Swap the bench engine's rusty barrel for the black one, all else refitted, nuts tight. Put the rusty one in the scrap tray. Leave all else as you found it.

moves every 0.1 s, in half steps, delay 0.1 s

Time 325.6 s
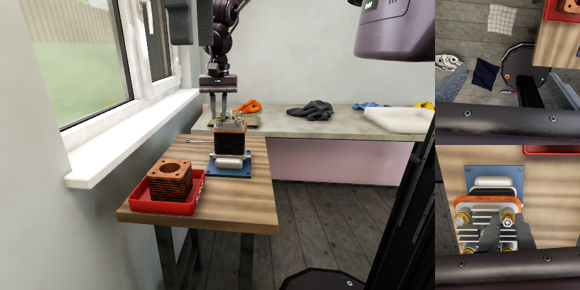C523 R500549421500600500402500479020e543441469 L494497323500600500514500599110e542416267

hold
hold
hold
hold
hold
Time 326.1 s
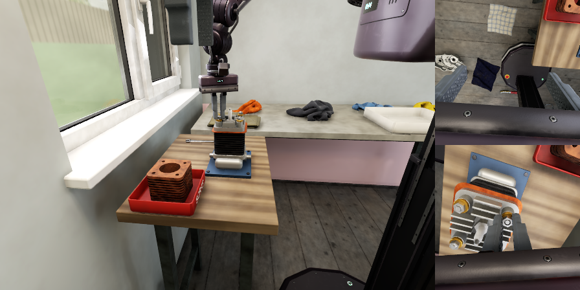C523 R500549421500600500403500475012e543441469 L494497323500600500514500599110e542416267

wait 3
R502500500500548500500
R502500500500596500500
R502500500500612502500
R502500500500614502500
R502500502500614500500
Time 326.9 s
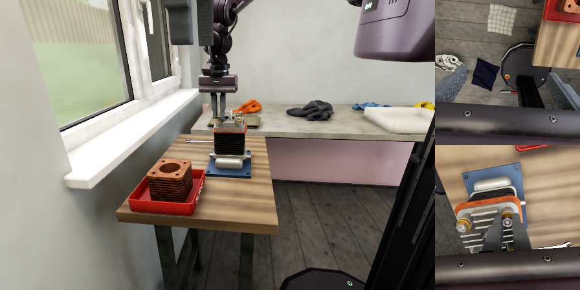C523 R500549421500600500409500542012e543447472 L494497323500600500514500599110e542416267

R502500500500614500500e501520508
R502500500500614502500
R502500500500614500500
R504500499500614500500e501516504
R504500499500614500500e498506498
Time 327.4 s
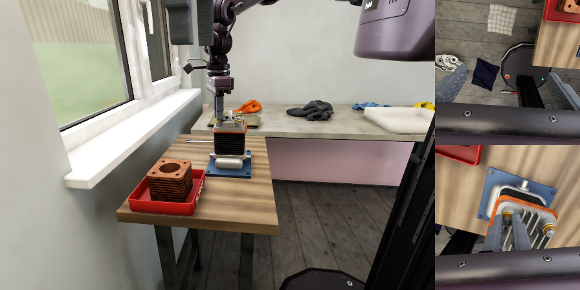C523 R500549421500600500495500600012e544452473 L494497323500600500514500599110e542416267

R504500499500614500500e498500498
R504500499500614500500
R504500499500614500500e498500498
R504500499500614500500e498498498
R502500500500614500500e498500498
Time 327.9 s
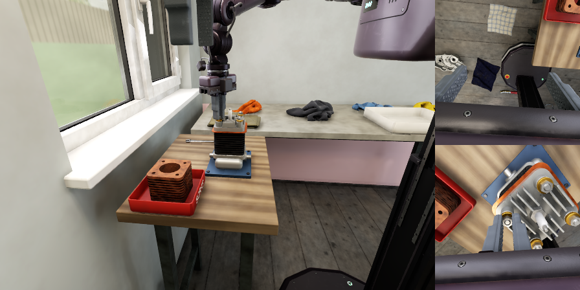C523 R500549421500600500591500541012e544453474 L494497323500600500514500599110e542416267

R502500500500614500500e495498493
R502500500500616500500
R502500500500614500500e498500498
R502500500500614500500e495498495
R502500500500614500500e498500498
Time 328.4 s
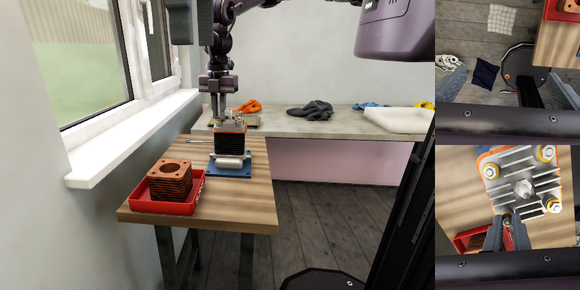C523 R500549421500600500585500447012e544452474 L494497323500600500514500599110e542416267

R502500500500616500500e498500498
R502500500500614500500e498504498
R502500500500614500500
R502500500500606500510
R502500500500566500508
